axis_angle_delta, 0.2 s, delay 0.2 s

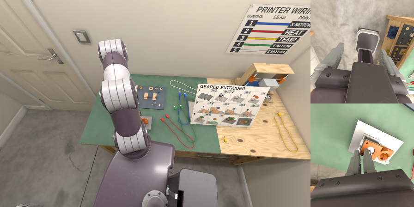R 153 -385 924, 0 1 -100, -76 -65 -1, 12. L 388 145 1072, 0 0 -100, 0 -100 0, 94. Base. Head -79 58. Camera -46 -69 1702, 10 -52 -85, -98 -18 0

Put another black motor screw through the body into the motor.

right position: 0.0 -0.1 1.4; rotation: -0.04 0.10 0.99 0.2
left position: 0.0 0.0 0.0
base: 0.0 0.0 0.0
